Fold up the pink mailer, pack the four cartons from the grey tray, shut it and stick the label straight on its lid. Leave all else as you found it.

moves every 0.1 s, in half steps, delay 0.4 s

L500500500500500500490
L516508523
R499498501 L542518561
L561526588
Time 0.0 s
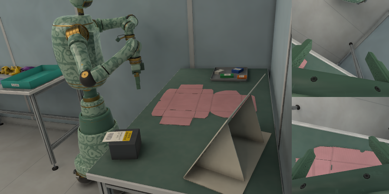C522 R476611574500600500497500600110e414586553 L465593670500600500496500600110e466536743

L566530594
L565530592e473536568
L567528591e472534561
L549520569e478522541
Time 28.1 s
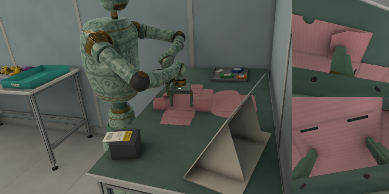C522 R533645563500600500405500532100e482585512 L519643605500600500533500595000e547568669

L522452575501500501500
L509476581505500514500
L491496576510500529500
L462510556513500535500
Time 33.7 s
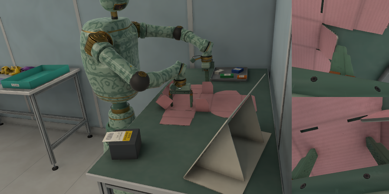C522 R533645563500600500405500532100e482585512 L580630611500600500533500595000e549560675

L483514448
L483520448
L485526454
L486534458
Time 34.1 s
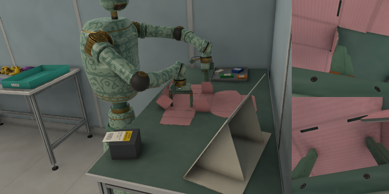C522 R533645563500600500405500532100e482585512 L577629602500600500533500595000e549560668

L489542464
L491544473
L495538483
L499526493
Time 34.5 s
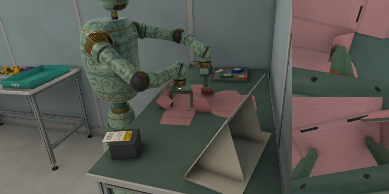C522 R533645563500600500405500532100e482585512 L574634592500600500533500595000e548563658

L500514497
L501498501
L506468516
L514438536
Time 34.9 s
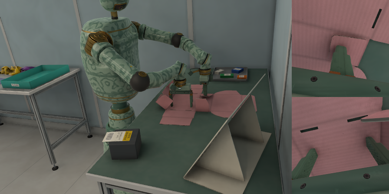C522 R533645563500600500405500532100e482585512 L572643587500600500533500595000e545568651

L521434559
L528452572499500499500
L539476570496500487500
L554496556493500474500e504490567
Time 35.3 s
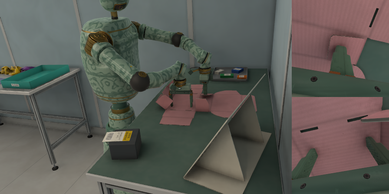C522 R533645563500600500405500532100e482585512 L573639589500600500533500595000e545567653

L564512523490500468500
L567516488490500468500
L543516458491500476500
L515508445494500484500
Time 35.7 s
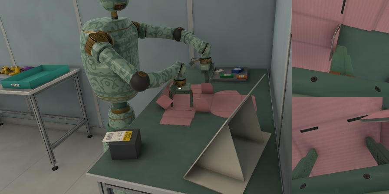C522 R533645563500600500405500532100e482585512 L580630602508600497533500594000e549561668

L487498465498500491500
L471488494
L466478510
L465472513
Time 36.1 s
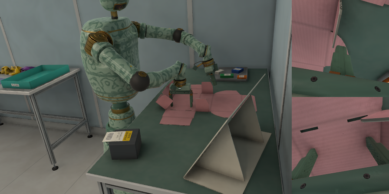C522 R533645563500600500405500532100e482585512 L591633599527596491533500595000e548563670

L460476512
L457478512
L453484513
L453490516
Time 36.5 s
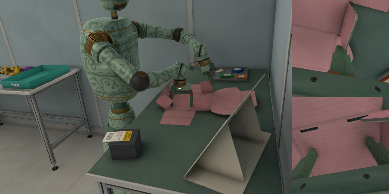C522 R533645563500600500405500532100e482585512 L586629597530595490532500595000e549562670

L448502517
L448510517
L450516516
L453522516
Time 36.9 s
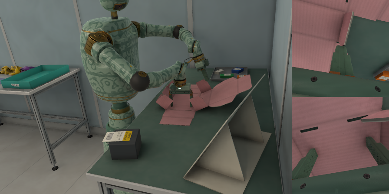C522 R533645563500600500405500532100e482585512 L578623600531594489533500595000e549559676

L454528515
L458532514
L471530510
L484524506
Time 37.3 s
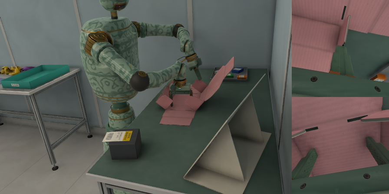C522 R533645563500600500405500532100e482585512 L567623603531595489533500595000e549557680

L494518503
hold
L503510500
hold
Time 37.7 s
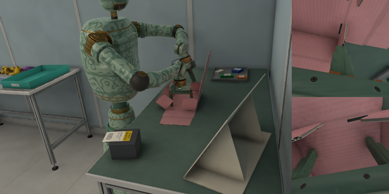C522 R533645563500600500405500532100e482585513 L560626606530595490533500595000e548559682

R497508500500500500492
R494474500
R492436500
R482414501499502499500
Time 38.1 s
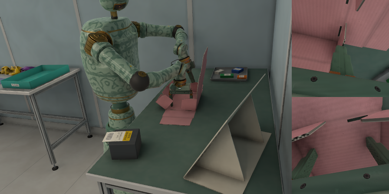C522 R533645563500600500405500532100e482585513 L559627606530595490533500595000e548559683

R464414503
R453420502
R445428499
R437446481
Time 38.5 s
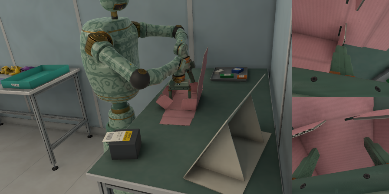C522 R532637563501600500405500532092e483581510 L559627606529595490533500595000e548559683

R434472463
R449518465e453514467
R471554477e462540488
R505544485e483530499
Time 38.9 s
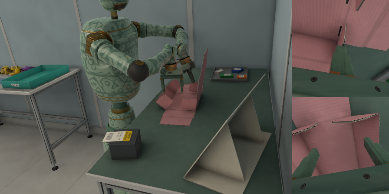C522 R521620563502600500405502532092e483570504 L559627606529595490533500594000e548559683

R532514484e503508506
R542496486e512498508
R543494485 Le500498497
R543498485500500500500
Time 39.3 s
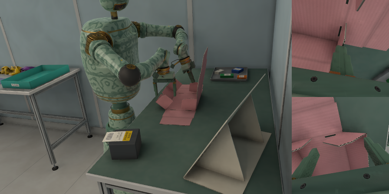C522 R513625557501600500405501532092e474572497 L559627606529595490533500595000e548559683

R545504487
R545510487
R540514488
R524520491
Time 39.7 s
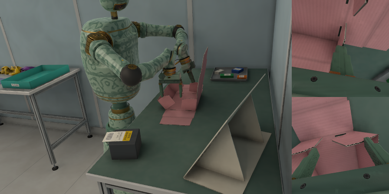C522 R521625554500600500405500533092e475572498 L559627606529595490533500595000e549559683

R510522496
R503522497
hold
hold
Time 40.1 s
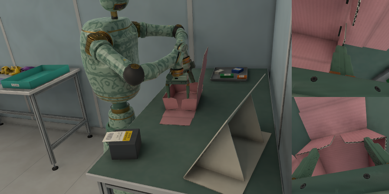C522 R529626551500600500405500533091e478573501 L559627606529595490533500595000e549559682

R501522499499500501485
hold
hold
R499514499
hold
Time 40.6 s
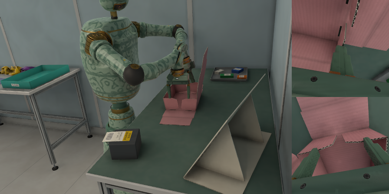C522 R530627551501600500405500533090e478573501 L559627606530595490533500595000e549559682

L499486514503500506500
L494454541505500514500
L490456572506500519500
R499514499 L491492597506500519500
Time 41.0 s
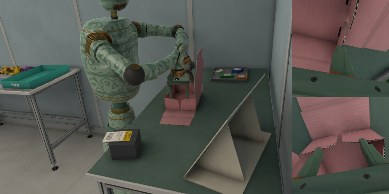C522 R530628551500600499405501532075e479573501 L559628606529595490533500595000e549559682

R499514499501500501500 L502524609508500520500
L515536611508500520500
L526542606506500519500
L532546603506500519500
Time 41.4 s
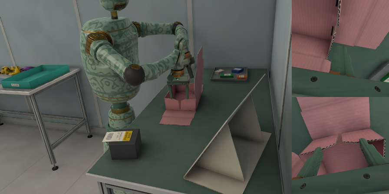C522 R530628551501600499405501532075e478573501 L558621615522597492533500594000e548554690

L526564582506500516500
L518588549504498510500
L509582522
L504550507
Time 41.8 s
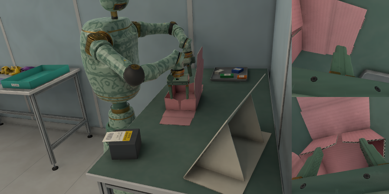C522 R530628551501600500405501532075e478574501 L560628638508600497533500594000e540555709

L500522497
L498506489
L496502484
L496500484
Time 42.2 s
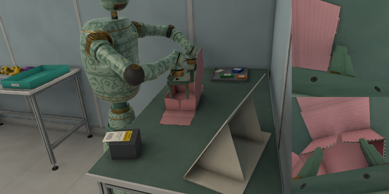C522 R530628551501600500405501532075e478574501 L564644651500600500532501595000e537562712

L498500489
hold
hold
L499486493
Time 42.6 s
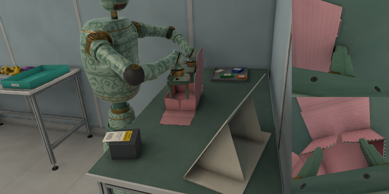C522 R530628551501600500405501532075e478574501 L564646649500600500532500595000e537563711

L498470491
L498462489
L496462484
L495466480
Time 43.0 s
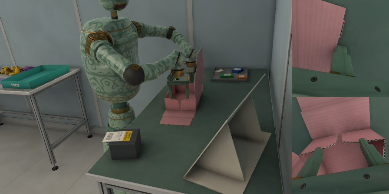C522 R530628551501600500405501532075e478574501 L564646648500600500532500595000e538563710

L494468476499500501500
L493470471
L492474467
L490480463
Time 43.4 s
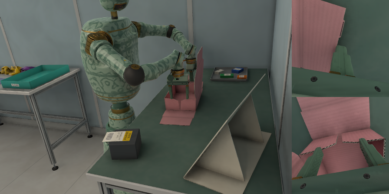C522 R530628551501600499405501532075e478574501 L563639648501600500532499595000e538560711

L489488458
L488496457
L488500457
L488494457
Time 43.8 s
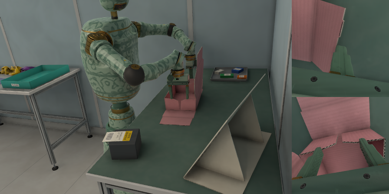C522 R530628551501600500405501532075e478574501 L562633643500600501532499595000e540557709

L487488455
L488480457
L488476460
L489474461
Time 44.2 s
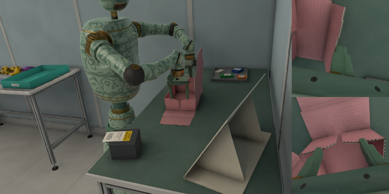C522 R530628551501600500405501532075e478574501 L559630635500600500532500595000e543557703

L489474461
L488476460
L489480461
L494488476
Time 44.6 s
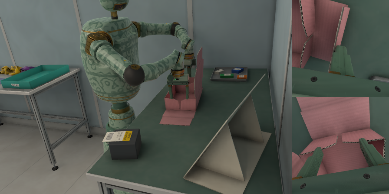C522 R530628551501600500405501532075e478574501 L556626627500600500532500595000e546555697

L499496490
hold
hold
L500500497499500501540
